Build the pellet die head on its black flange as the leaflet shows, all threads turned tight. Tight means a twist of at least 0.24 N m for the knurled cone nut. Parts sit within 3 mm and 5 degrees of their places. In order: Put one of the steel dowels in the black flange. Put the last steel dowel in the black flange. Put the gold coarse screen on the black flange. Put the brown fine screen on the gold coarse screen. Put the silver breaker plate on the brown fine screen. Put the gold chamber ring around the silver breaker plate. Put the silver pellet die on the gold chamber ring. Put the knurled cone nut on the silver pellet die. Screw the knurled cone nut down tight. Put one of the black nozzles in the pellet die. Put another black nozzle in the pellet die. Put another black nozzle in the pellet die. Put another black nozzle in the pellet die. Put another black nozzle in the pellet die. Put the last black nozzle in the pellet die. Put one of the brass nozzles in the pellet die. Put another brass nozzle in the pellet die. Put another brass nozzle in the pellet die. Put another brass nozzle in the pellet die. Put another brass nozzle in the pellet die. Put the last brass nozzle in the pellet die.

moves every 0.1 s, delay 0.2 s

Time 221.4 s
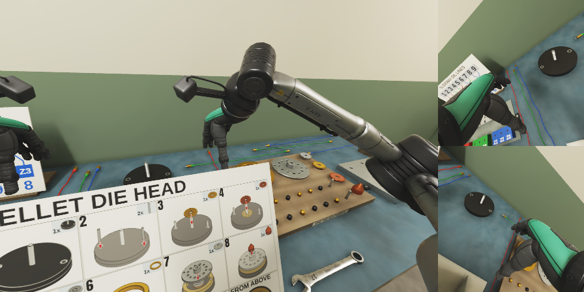C527 R502551338500600500461500592096t515488623i521606624m504606625r487607622l472604602e590537311 L406553319501600500540499408096t515512623i521394624m504394625r487393622l472396602e385549231 E477521

hold
E509511
E532536
E560567
E580590
E582593
E563572
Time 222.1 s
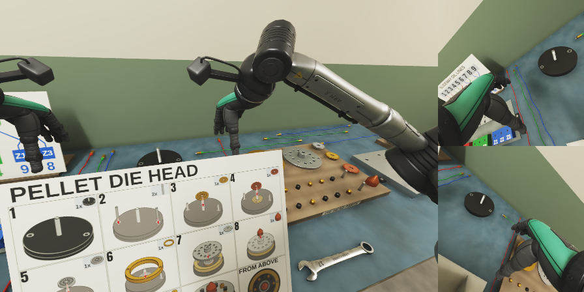C534 R512549339500600500469500595096t515488623i521606624m504606625r487607622l472604602e597535303 L415550328501600500531499405096t515512623i521394624m504394625r487393622l472396602e386547243 E482527

hold
hold
hold
hold
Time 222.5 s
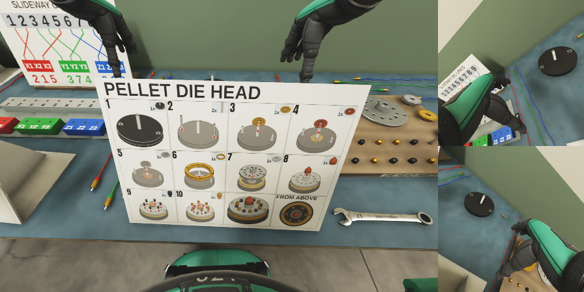C553 R543543335500600500498500600096t515488623i521606624m504606625r487607622l472604602e614529277 L447544353501600499503499400096t515512623i521394624m504394625r487393622l472396602e394541279 E499546

hold
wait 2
R500497499 L500496499
R500489499e499494499 L500489499e505498501
R500480499501500500500e498486498 L500480499501500500500e509493500
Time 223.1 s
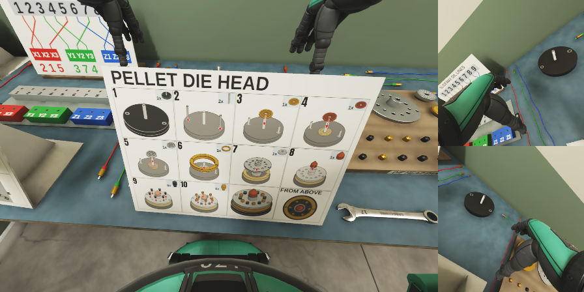C554 R545542335500600500500500600096t515488623i521606624m504606625r487607622l472604602e615528276 L449544354501600499501499400096t515512623i521394624m504394625r487393622l472396602e395540281 E500547

R500473498e497478496 L500473499e510486499
R500471498e497476497 L500471498e510482500
R500473499e497477498 L500473499e509482500
R500478501e498478497 L500478500e507483499
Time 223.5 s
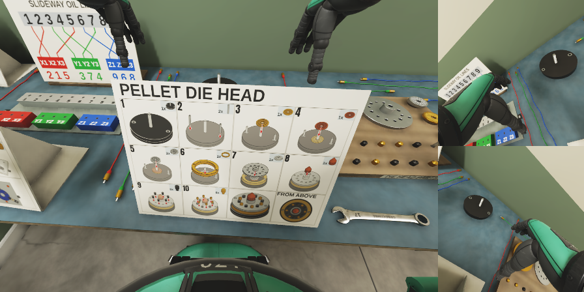C553 R545541337500600501500499600096t515488623i521606624m504606625r487607622l472604602e614530277 L449543356501600500501500400096t515512623i521394624m504394625r487393622l472396602e398544284 E500547

R500481501e498480497 L500481501e507484499
R500481501e498480497 L500481501e506484498
R500480500e498480497 L500480500e507484498
R500483500e499479496 L500482500e507485498
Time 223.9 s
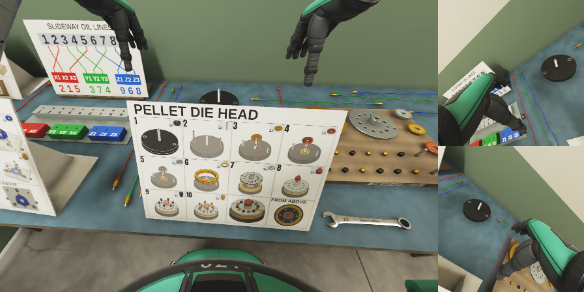C551 R544541340500600500499500600096t515488623i521606624m504606625r487607622l472604602e613531280 L449543360501600500501500400096t515512623i521394624m504394625r487393622l472396602e401547287 E500547

R500488500499500500500e500483496 L500489501e507490498
R500496501 L500497501499500500500e506498499
R500501501 L500501501
hold
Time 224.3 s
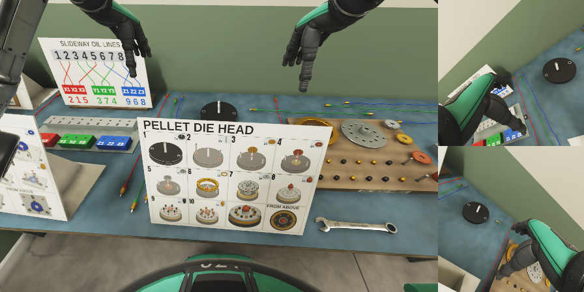C549 R545544343500600500500500600096t515488623i521606624m504606625r487607622l472604602e613532282 L449546363501600500500500400096t515512623i521394624m504394625r487393622l472396602e404551290 E500547

hold
hold
hold
R498499499500500501500
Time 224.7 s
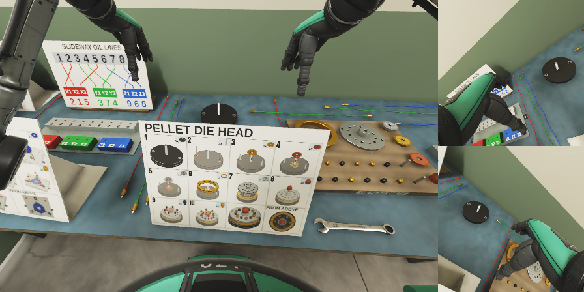C549 R545546344500600499500501600096t515488623i521606624m504606625r487607622l472604602e613533281 L449547363501600499501499400096t515512623i521394624m504394625r487393622l472396602e405552289 E500547

R495501500498500504500
R490504500496501508500
R485506499494501512500e500500500
R479507497493502516500e502498498
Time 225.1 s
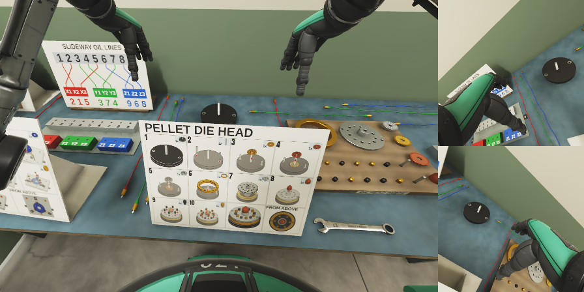C549 R544546344498600499500501600096t515488623i521606624m504606625r487607622l472604602e613533282 L449547363501600499500499400096t515512623i521394624m504394625r487393622l472396602e405552290 E500547

R475506496490504519500e499499501
R471505496487506523500e498501502
R467504496484507527500e500500500
R465500496481510531500e501500499
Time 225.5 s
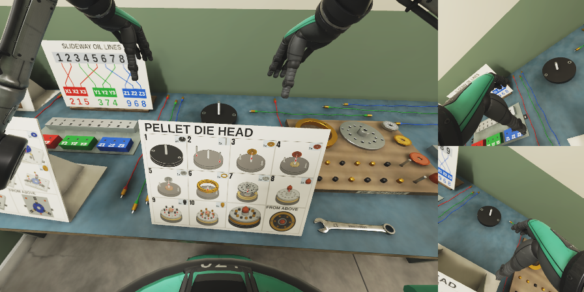C549 R535548342477597488502512599096t515488623i521606624m504606625r487607622l472604602e612533282 L449547363501600499500499400096t515512623i521394624m504394625r487393622l472396602e405552290 E500547

R465494497477513533500e499501501
R465488500473516536500e500501500
R467482505470519538500e500501500
R472476512465523540500e501501499
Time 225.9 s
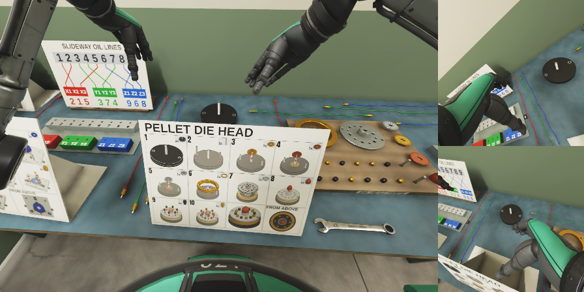C549 R520548340439573471504540592096t515488623i521606624m504606625r487607622l472604602e612533282 L449547363501600499500499400096t515512623i521394624m504394625r487393622l472396602e405552290 E500547

R479471521461525542500e500501500
R489468532457528543500e500501500
R500469544453530544500e500502500
R513473555450532544500e500502500
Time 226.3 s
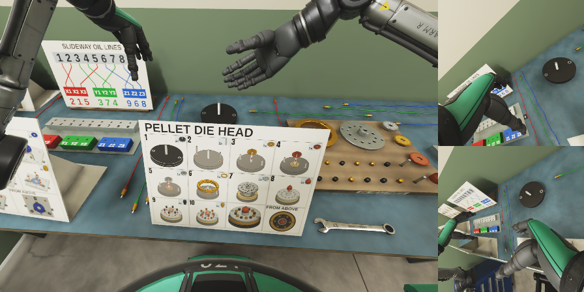C549 R506536345404514474495578562096t515488623i521606624m504606625r487607622l472604602e612534283 L449547363501600499500499400096t515512623i521394624m504394625r487393622l472396602e405552290 E500547

R526480564448533545500e500501500
R540490570447534546500e500501500
R549495571448535548500e499498501
R553493567452534548500e497494503
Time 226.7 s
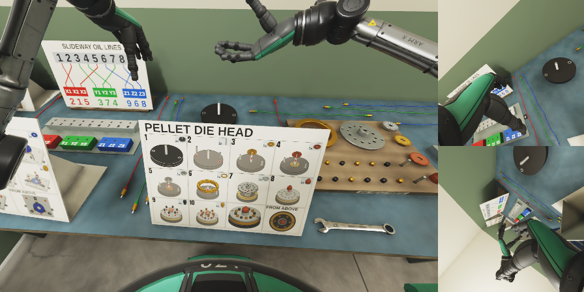C549 R509524364411460521463591517096t515488623i521606624m504606625r487607622l472604602e611534283 L449547363501600499501499400096t515512623i521394624m504394625r487393622l472396602e405552290 E500547

R554492561457533548500e495490505
R556496553460533548500
R556506544461533547500
R555514533462532547500
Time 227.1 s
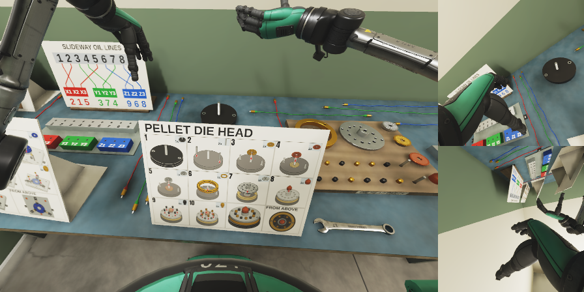C549 R533521398477461589409542495096t515488623i521606624m504606625r487607622l472604602e610532284 L449547363501600499500499400096t515512623i521394624m504394625r487393622l472396602e405552290 E500547

R551522522464532545500
R547527511466532543500e493488506
R539530502469532541500e493486505
R532530494471531538500e494486504
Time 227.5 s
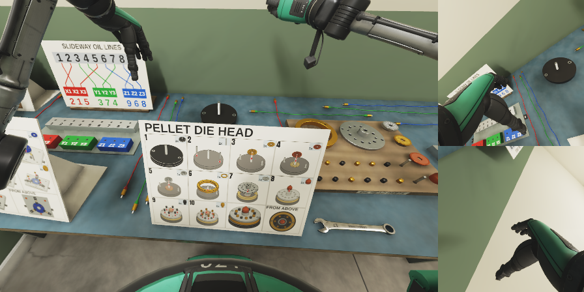C549 R558529413530517594407485533096t515488623i521606624m504606625r487607622l472604602e607526287 L449547363501600499501499400096t515512623i521394624m504394625r487393622l472396602e405552290 E500547

R525527487473529534500e494486503 Le500499500
R519525482475528531500e494487502
R514521479477526528500e494487503
R509516479479524525500e494488502
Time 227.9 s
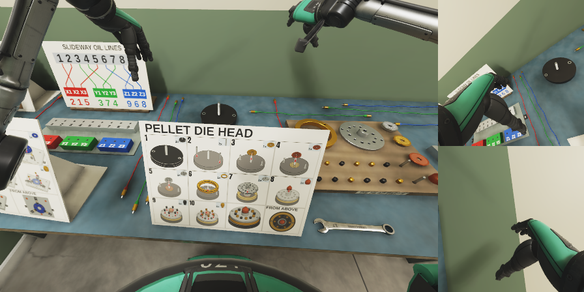C549 R572544410540571558446467577096t515488623i521606624m504606625r487607622l472604602e605522288 L449547363501600499501499400096t515512623i521394624m504394625r487393622l472396602e405552290 E500547

R506510479482522522500e495490502
R504506481484520520500e496494501
R504501483487518518500e497494501
R503498487490515515500
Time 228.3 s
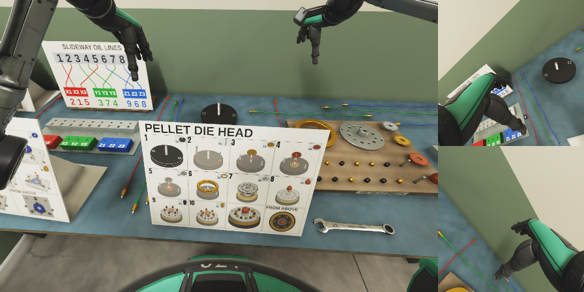C549 R576552400523595521488481597096t515488623i521606624m504606625r487607622l472604602e603517289 L449547363501600499500499400096t515512623i521394624m504394625r487393622l472396602e405552290 E500547

R501498490492512512500
R500497493494508508500
R500498495497505505500
R500499498499502502500
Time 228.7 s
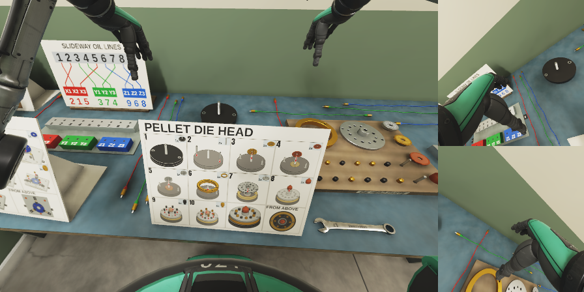C549 R576552394504600503512496599096t515488623i521606624m504606625r487607622l472604602e602515289 L449547363501600499500499400096t515512623i521394624m504394625r487393622l472396602e405552290 E500547

hold
hold
Le496495498
Le488486495
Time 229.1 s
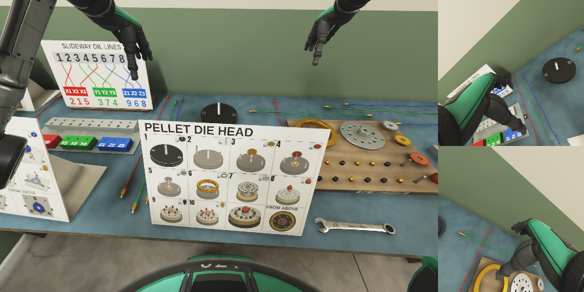C549 R576552393500600500517500599096t515488623i521606624m504606625r487607622l472604602e602515289 L449547363501600499500499400096t515512623i521394624m504394625r487393622l472396602e405552290 E500547

Le481476492
Le480471491
L500500499e482471490
Le485472490
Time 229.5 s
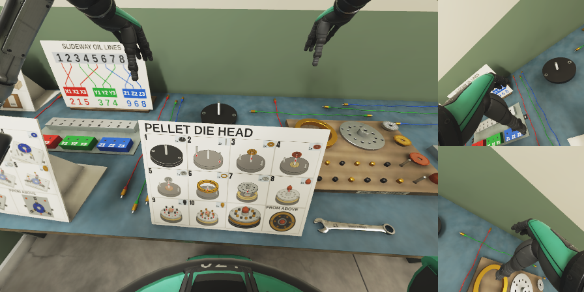C549 R576552393500600500517500599096t515488623i521606624m504606625r487607622l472604602e602515289 L449547363500600499500499400096t515512623i521394624m504394625r488393622l472396602e401547288 E500547

Le488473491
Le490473491
L499500500e492472491
Le493474491
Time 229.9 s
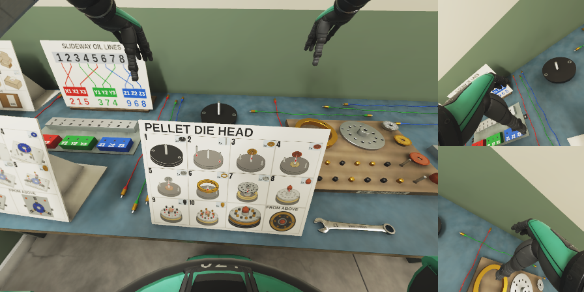C549 R576552393500600500517500599096t515488623i521606624m504606625r487607622l472604602e602515289 L450547363500600499501499400096t515512623i521394624m504394625r487393622l472396602e395535284 E500547

Le495475492
Re500498499 Le497477492
L500498500
hold
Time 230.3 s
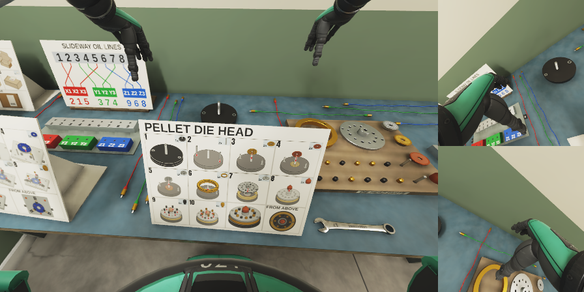C549 R576552393500600500517500599096t515488623i521606624m504606625r487607622l472604602e602515289 L449547363501600500501500400096t515512623i521394624m504394625r487393622l472396602e392525281 E500547

hold
hold
hold
B500498499
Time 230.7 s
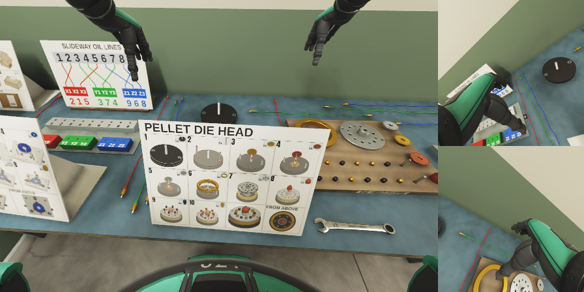C549 R576552393500600500517500599096t515488623i521606624m504606625r487607622l472604602e602514289 L449547363501600500501500400096t515512623i521394624m504394625r487393622l472396602e391521279 E500547

B500491493
B500479483
B499466472
B498456464
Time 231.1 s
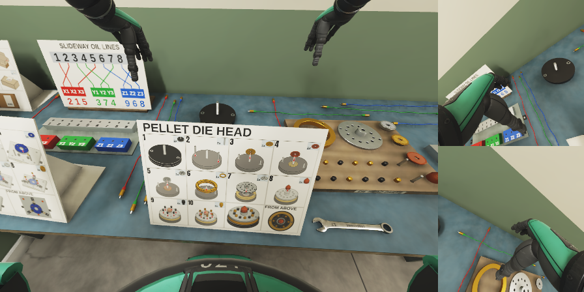C549 R576551393500600500517500599096t515488623i521606624m504606625r487607622l472604602e603514289 L449547363501600500501500400096t515512623i521394624m504394625r487393622l472396602e393521279 E500547

B498449459
B498446457
B498448458
B497454462
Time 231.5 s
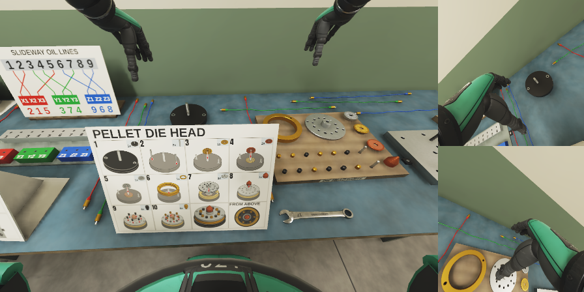C549 R576552393500600500517500599096t515488623i521606624m504606625r487607622l472604602e597514290 L449547363501600500501500400096t515512623i521394624m504394625r487393622l472396602e387521277 E500547

B498464469
B499475479
B500488490
B501490492
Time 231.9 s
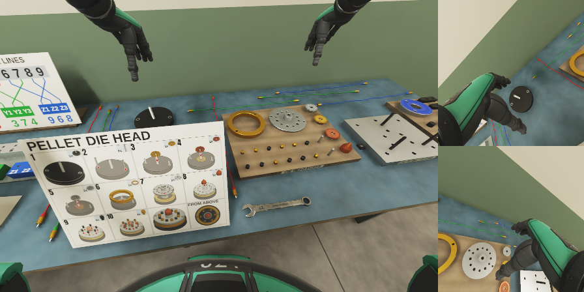C549 R576552393499600500517500599096t515488623i521606624m504606625r487607622l472604602e600514289 L449547363500600500501500400096t515512623i521394624m504394625r487393622l472396602e390521279 E500547

B504482485
B507466472
B508453462
B509444455
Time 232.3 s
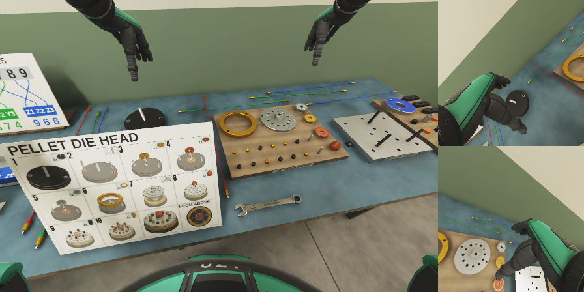C549 R577551393501600500516499599096t515488623i521606624m504606625r487607622l472604602e603514290 L450547363502600500501500400096t515512623i521394624m504394625r487393622l472396602e393521278 E500547

B509441453
B509444455
L494499497500500500500 B507452461
B506464470
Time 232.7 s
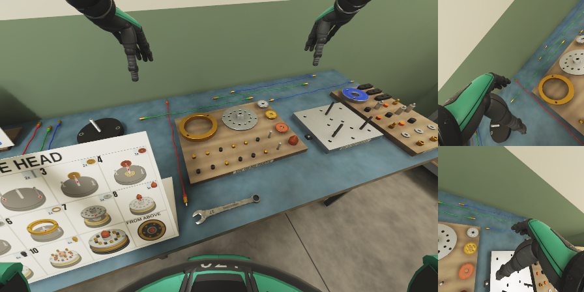C549 R576553392499600500517500599096t515488623i521606624m504606625r487607622l472604602e596514289 L449547363500600499501499400096t515512623i521394624m504394625r488393622l472396602e386521276 E500547

L494500498 B504478482
hold
hold
hold
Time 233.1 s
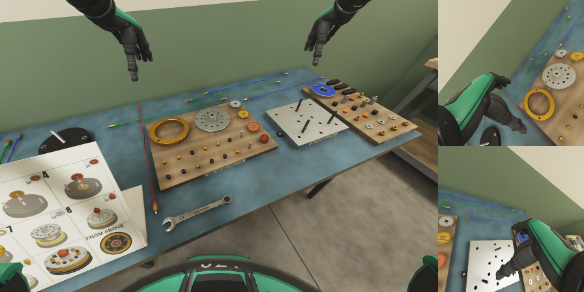C549 R576552393499600500517500599096t515488623i521606624m504606625r487607622l472604602e600514289 L449546363500600499501499400096t515512623i521394624m504394625r488393622l472396602e390521280 E500547

hold
hold
hold
hold
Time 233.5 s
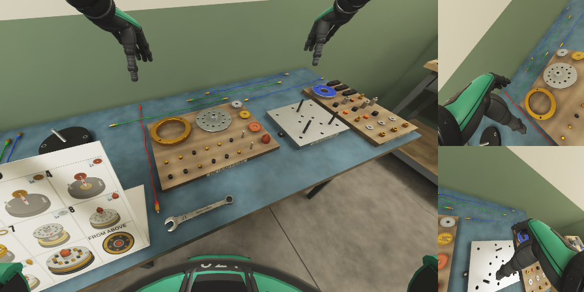C549 R576551393500600500517500599096t515488623i521606624m504606625r487607622l472604602e603514289 L449547363501600499501499400096t515512623i521394624m504394625r487393622l472396602e393521280 E500547

hold
hold
hold
E501500
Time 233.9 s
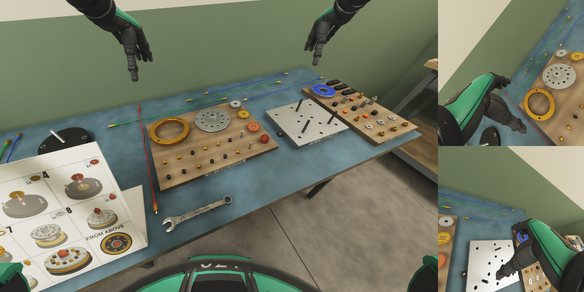C549 R576552393500600500517500599096t515488623i521606624m504606625r487607622l472604602e601514289 L449547363500600499501499400096t515512623i521394624m504394625r487393622l472396602e391521279 E500547

E514497
E542491
E577483
E606476
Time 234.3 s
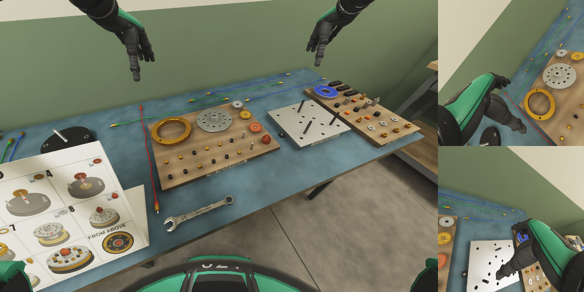C549 R578552392500600500518500598096t515488623i521606624m504606625r487607622l472604602e602514288 L450547364500600499500499400096t515512623i521394624m504394625r487393622l472396602e392521280 E500547

E619473
E612475
E585482
hold
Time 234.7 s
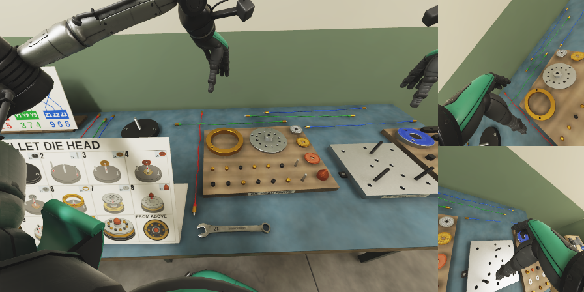C544 R629553354500600500551500586096t515488623i521606624m504606625r487607622l472604602e615516248 L500548372500600499465499406096t515512623i521394624m504394625r487393622l472396602e416522315 E521542

hold
hold
hold
hold
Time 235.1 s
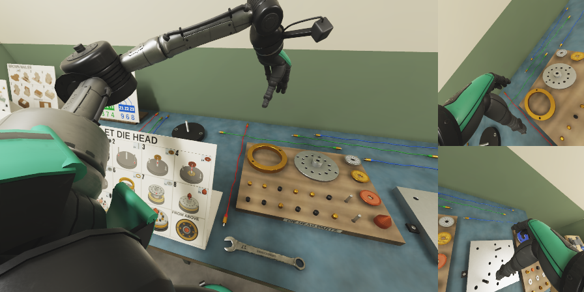C540 R659555312500600500573500568096t515488623i521606624m504606625r487607622l472604602e616517215 L540550366500600499440499420096t515512623i521394624m504394625r487393622l472396602e443524335 E538539

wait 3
Li498500500m500512501r500507501l500501501
Li496500500m500543488r500533498l501518507
Li495500500m501558464r501561474l505549500
Lm502543455r502554453l507562474
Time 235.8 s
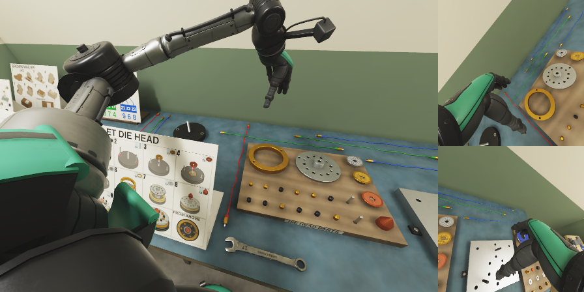C540 R660555311500600500574500567096t515488623i521606624m504606625r487607622l472604602e615517214 L541550366500600499439499421096t515512623i520394624m504402626r488398622l472397603e444524336 E538539

Li498500500m502519466r499529452l505542454
Lr500507473l502515462
Lm500502493r501501489l500500480
Lm500500495r501500495
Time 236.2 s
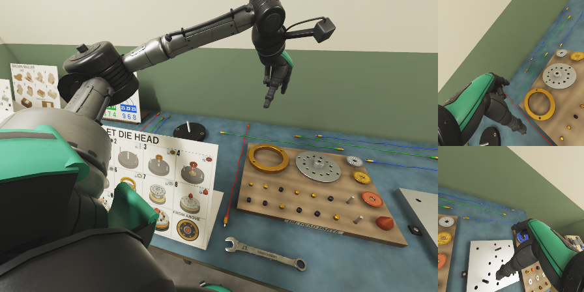C540 R660555311500600500574500567096t515488623i521606624m504606625r487607622l472604602e615517214 L541550366500600499439499421072t515512623i516395624m506456580r489459574l478462572e444524336 E538539

L502500498t500495501i500505501m500500497l501500496
L506500493500498500500t500490502i500510502
L513501486500497500500t500488501i500512501
L520504478500495500500t500487500i500513500
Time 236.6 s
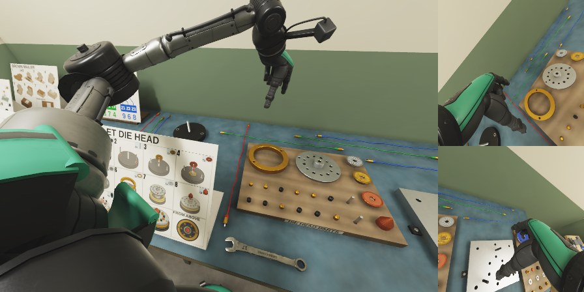C540 R660555311500600500574500567096t515488623i521606624m504606625r487607622l472604602e615517214 L542550366500600499439499421070t515511623i515396624m506456574r490460567l478461560e445524336 E538539

L528509469500493500500t500490500i500511500
L536515461500490500500t500489500i500512500e538496502
L542519455500489500500t500488500i500512500e547496500
L544522453501489500500t500489500i500512500e553495496
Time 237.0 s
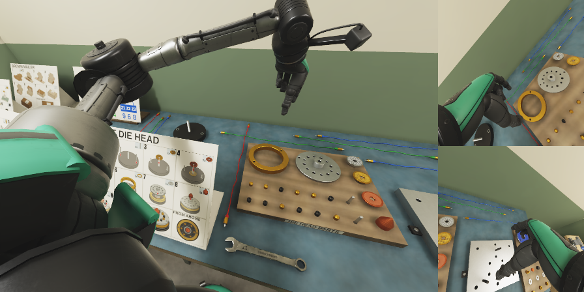C540 R660555311500600500574500567096t515488623i521606624m504606625r487607622l472604602e616517214 L551552356500600499446499416044t515494625i515414625m506456574r490460566l479461559e452523337 E538539

L544525453501489500500t500490500i500512500
L543528453500489500500t500491500i500511500
L542531454500489499500t500491500i500505500
L541534455500489499500t500498499i500504499e557509478
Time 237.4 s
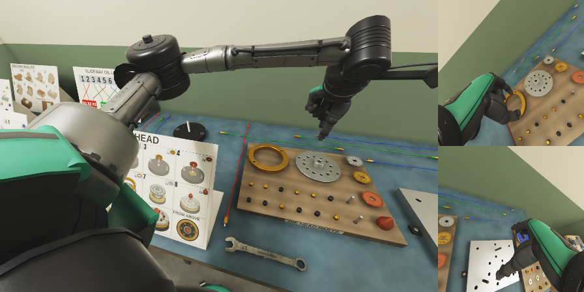C540 R660555311500600500574500567096t515488623i521606624m504606625r487607622l472604602e615517214 L567560339500600500458500409025t515482625i516427626m506456574r490460566l479461559e473521336 E538539

L540538457500489499500t501485496i502518495m500500498r500500498l500500499
L537541459500490500500t500497500i500501500m499500500r501500500l500500501
L534547463500491500500t501489498i501508498m500500499r500500499l500500499
L529550469500493499500t499505501i498491502m500500501r500500501l500500501
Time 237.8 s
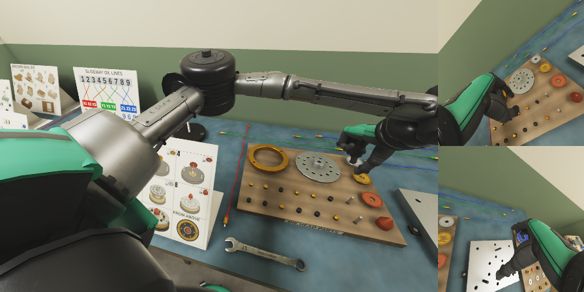C540 R660555311500600500574500567096t515488623i521606624m504606625r487607622l472604602e615517214 L584574321500600500473500404011t515473624i516438624m506456574r490460566l479461559e497526327 E538539

L522550476500495499500t499503501e527535474
L514545484500497499500e517538480
L507537492500498499500e508534487
L503526497
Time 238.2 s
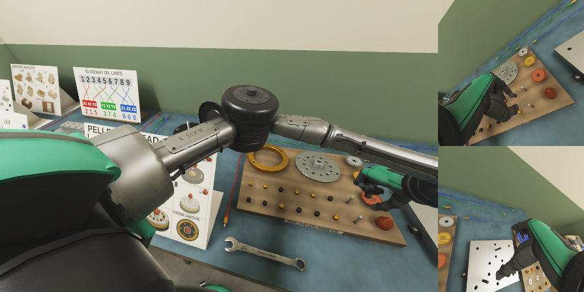C540 R660555311500600500574500567096t515488623i521606624m504606625r487607622l472604602e615517214 L597597308499600500484500401010t515471624i515436625m506456574r490460566l479461560e512537315 E538539

L500516499
L500507500
L500502500
hold
